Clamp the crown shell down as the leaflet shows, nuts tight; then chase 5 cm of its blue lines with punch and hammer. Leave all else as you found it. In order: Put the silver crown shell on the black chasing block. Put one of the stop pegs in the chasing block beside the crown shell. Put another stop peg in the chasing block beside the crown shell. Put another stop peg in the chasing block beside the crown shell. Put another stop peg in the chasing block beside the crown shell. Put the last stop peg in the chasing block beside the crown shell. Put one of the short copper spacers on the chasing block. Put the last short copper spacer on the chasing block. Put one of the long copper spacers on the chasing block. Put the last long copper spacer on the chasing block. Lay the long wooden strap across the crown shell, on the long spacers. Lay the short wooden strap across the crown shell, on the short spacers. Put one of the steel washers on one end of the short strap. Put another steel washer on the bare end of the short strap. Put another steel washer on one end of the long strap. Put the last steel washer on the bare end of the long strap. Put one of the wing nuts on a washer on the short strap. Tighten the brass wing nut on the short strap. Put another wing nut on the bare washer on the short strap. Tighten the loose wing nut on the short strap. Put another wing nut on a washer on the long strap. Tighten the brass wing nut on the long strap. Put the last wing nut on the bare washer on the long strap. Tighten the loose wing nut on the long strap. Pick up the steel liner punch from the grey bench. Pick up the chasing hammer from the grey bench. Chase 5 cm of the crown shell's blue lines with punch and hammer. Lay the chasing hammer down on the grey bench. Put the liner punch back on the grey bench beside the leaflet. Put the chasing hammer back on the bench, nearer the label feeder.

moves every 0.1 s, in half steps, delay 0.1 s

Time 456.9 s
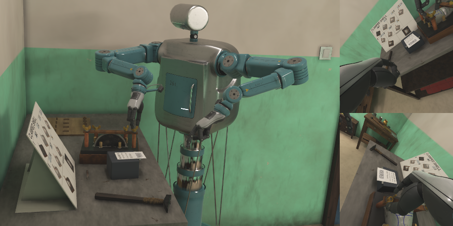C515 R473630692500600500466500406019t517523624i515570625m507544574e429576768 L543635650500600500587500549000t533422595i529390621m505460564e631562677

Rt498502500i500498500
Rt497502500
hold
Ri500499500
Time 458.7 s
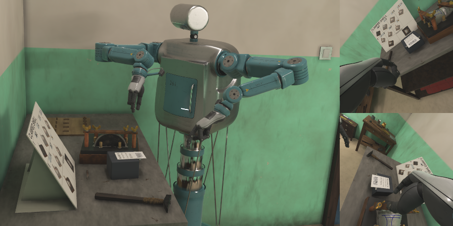C515 R473613692500600500465500406016t516525624i515568625m507544574e429566767 L543635650500600500587500549000t533422595i529390621m505460564e631562677

B507515494
B509521492
B511528490
B514533487
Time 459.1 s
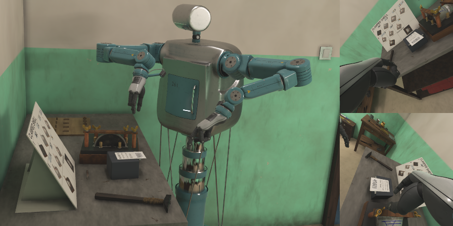C515 R475613686500600500464500407016t516525624i515568625m507544574e431566763 L544635643500600500588500547000t533422595i529390621m505460564e632562670

B516538485
B518543484
B520547483
B522551481
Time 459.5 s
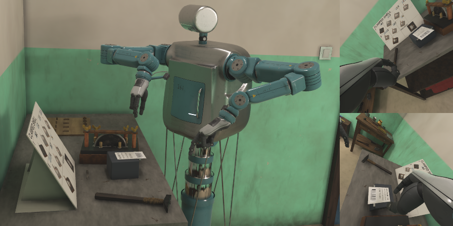C515 R477613674500600500460500408016t516525624i515568625m507544574e438566751 L545635628500600500590500544000t533422595i529390621m505460564e635562649

B524554479
B525557478
B526560477
B527562476
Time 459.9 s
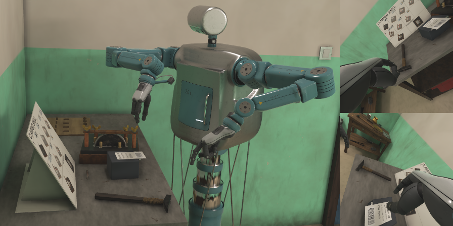C515 R481613654500600500454500411016t516525624i515568625m507544574e447566734 L545635603500600500593500538000t533422595i529390621m505460564e636562619

B528564476
B528564476
B528564475
B528564475
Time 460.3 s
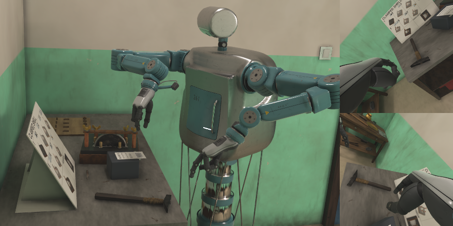C515 R484613630500600500447500415016t516525624i515568625m507544574e455566712 L544635575500600500595500531000t533422595i529390621m505460564e635562583

B527563476
B526561477
B526559478
B525557479
